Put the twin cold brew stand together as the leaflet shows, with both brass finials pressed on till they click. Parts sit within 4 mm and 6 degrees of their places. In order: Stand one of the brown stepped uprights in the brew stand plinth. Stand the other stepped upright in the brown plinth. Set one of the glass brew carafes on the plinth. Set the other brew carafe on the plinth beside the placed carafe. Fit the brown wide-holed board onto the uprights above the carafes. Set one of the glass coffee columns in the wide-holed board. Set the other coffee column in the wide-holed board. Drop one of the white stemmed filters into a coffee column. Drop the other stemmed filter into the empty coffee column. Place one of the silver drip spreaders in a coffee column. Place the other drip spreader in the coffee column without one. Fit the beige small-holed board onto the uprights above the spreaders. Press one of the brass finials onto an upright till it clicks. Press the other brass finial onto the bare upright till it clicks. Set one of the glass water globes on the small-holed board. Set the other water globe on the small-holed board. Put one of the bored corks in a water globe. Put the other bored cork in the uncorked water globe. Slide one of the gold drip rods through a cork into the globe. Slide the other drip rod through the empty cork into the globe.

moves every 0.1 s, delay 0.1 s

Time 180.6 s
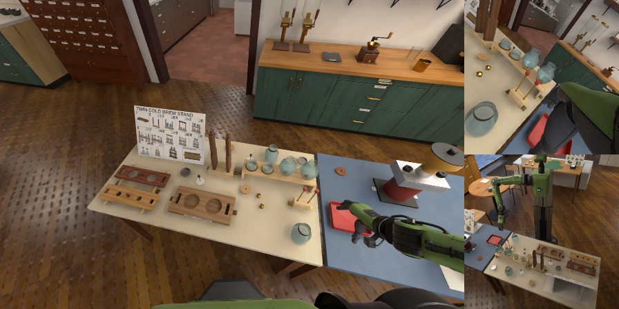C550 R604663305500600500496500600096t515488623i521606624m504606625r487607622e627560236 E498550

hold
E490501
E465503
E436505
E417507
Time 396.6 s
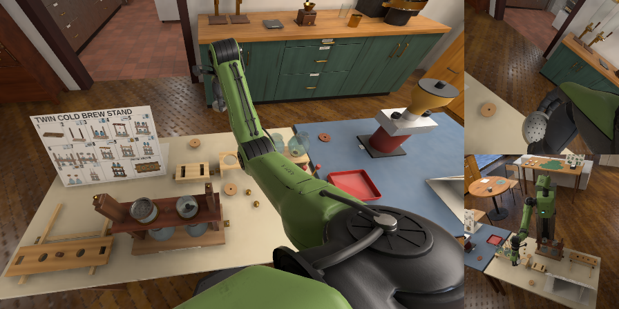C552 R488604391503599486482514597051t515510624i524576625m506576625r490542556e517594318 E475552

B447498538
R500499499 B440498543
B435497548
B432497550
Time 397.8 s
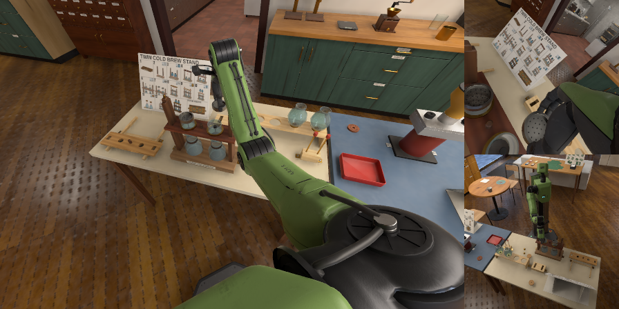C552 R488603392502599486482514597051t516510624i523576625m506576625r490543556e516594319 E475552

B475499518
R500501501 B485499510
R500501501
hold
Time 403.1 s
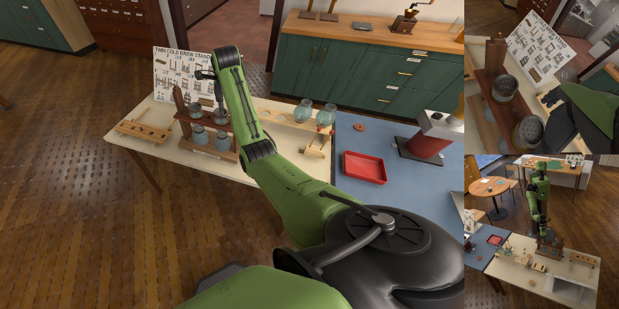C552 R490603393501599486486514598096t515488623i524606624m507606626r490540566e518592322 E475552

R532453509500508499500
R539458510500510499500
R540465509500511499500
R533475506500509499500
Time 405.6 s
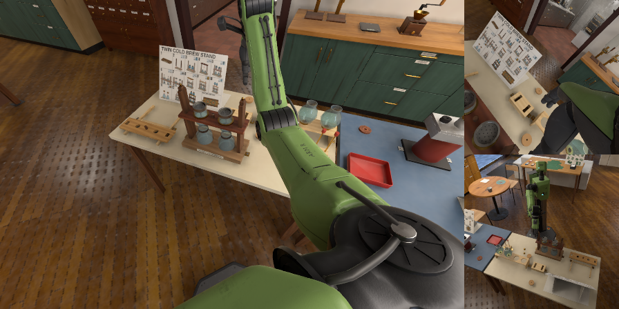C552 R512579398500599486506514599096t515488623i524606624m507606626r490540566e528577331 E475552

B500500547
R499500500 B500500554
B500500561
B501500567
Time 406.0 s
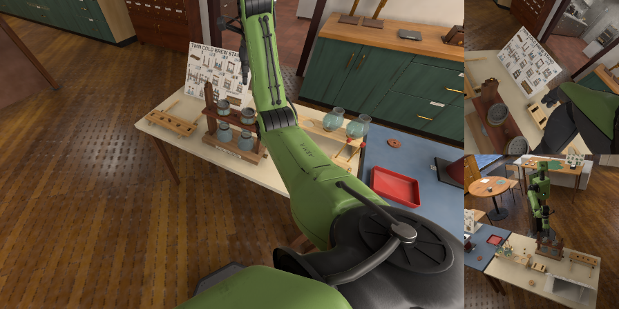C552 R511579399500599486506514599096t515488623i524606624m507606626r490540566e528577331 E475552

R499500500 B501500573
B501500577
B501500581
R499499499 B501500583
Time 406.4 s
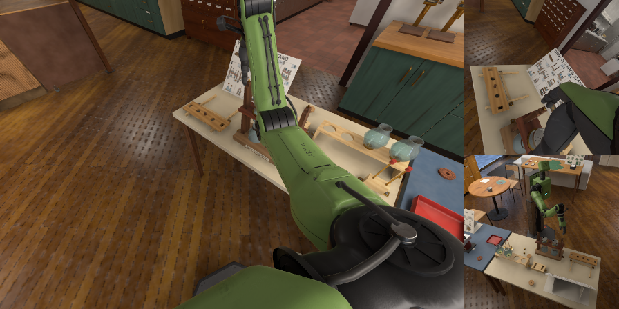C552 R511579399500599486506514599096t515488623i524606624m507606626r490540566e528577331 E475552

B501500585
B501500585
B501500584
B501499582
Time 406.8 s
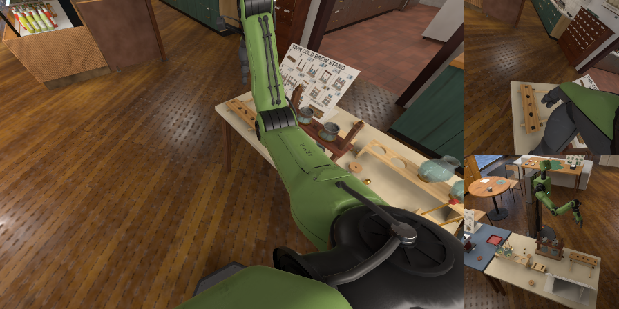C552 R511579398500599486506514599096t515488623i524606624m507606626r490540566e528577331 E475552

B501499579
B502499576
B502499571
R500500500 B501499566
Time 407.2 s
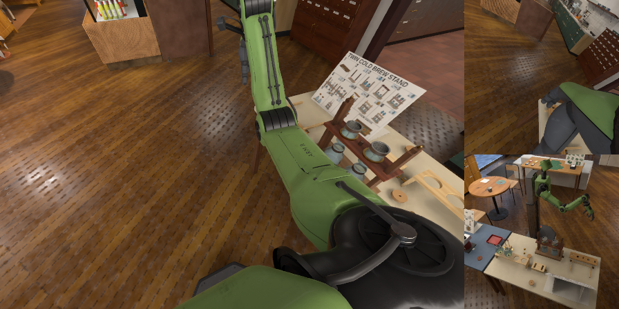C552 R511579399500599486506514599096t515488623i524606624m507606626r490540566e528577331 E475552

B501499560
B501499551
R501499500 B501499544
B501499536
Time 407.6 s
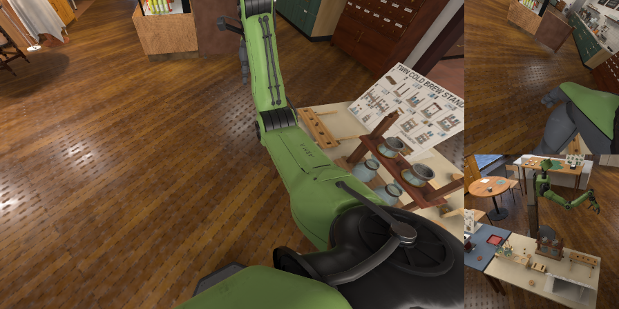C552 R511579399500599486506514599096t515488623i524606624m507606626r490540566e529577330 E475552

B501499526
B500499517
R501500499 B500499508
B504499501
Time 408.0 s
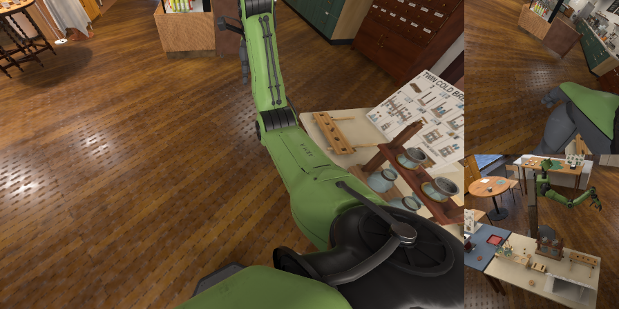C552 R512579398500599486506514599096t515488623i524606624m507606626r490540566e528577331 E475552

R501500500 B512499499
B522499502
B532499508
B540500512
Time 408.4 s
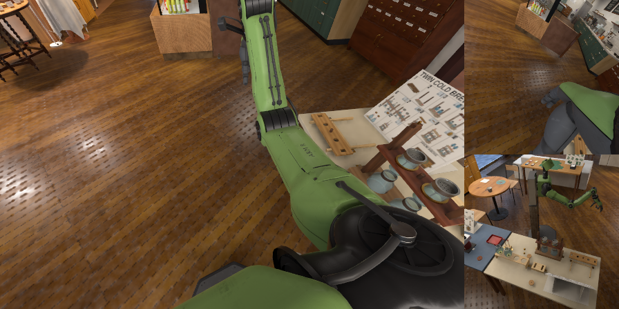C552 R512579399500599487506513599096t515488623i524606624m507606626r490540566e528577331 E475552

B548501513
B555501512
B562501510
B566502510
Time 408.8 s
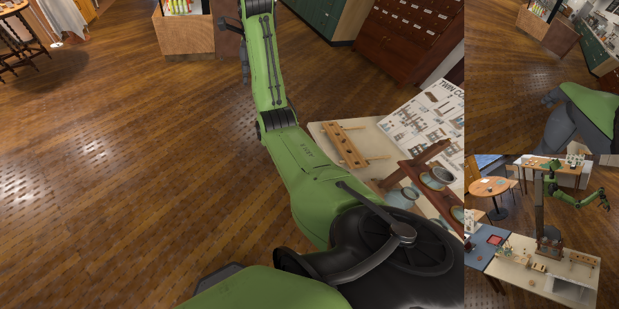C552 R512579399500599487506513599096t515488623i524606624m507606626r490540566e528577331 E475552

B569502509
B571502507
B572502505
B570503504
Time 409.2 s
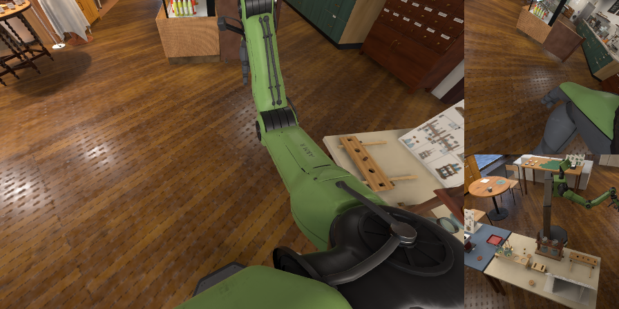C552 R512579399500599486506514599096t515488623i524606624m507606626r490540566e528577331 E475552

B567502502
R500499499 B563502500
B558502499
B552502499
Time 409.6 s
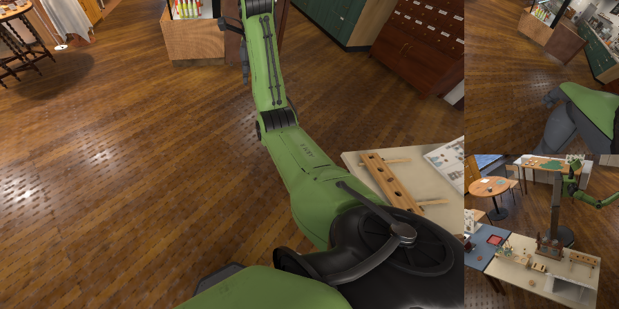C552 R512579398500599486506514599096t515488623i524606624m507606626r490540566e528577330 E475552

B544502497
B535502496
B525502496
B515502496
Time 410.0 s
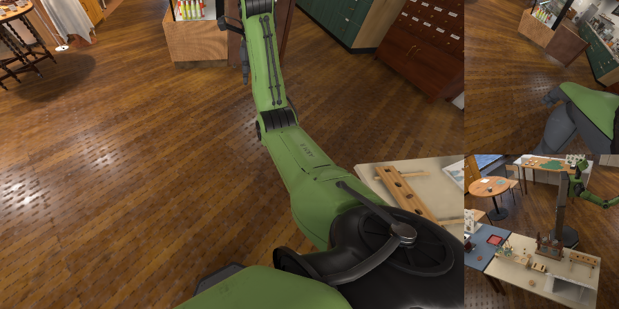C552 R512579398501599486506514599096t515488623i524606624m507606626r490540566e528577330 E475552

B506502496
B501502491
B500502481
B500502468
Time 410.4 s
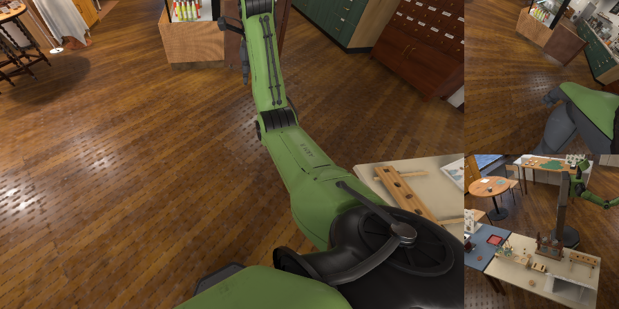C552 R512579399500599486506514599096t515488623i524606624m507606626r490540566e528577331 E475552

R501500501 B500502454
R502500500 B500502443
B500502434
R501499499 B500502428
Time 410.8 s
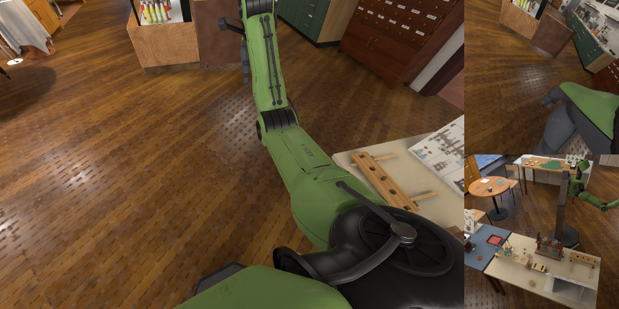C552 R512579398501599486507514599096t515488623i524606624m507606626r490540566e528577331 E475552

B500502424
B500502423
R500500500 B501502424
B501502428
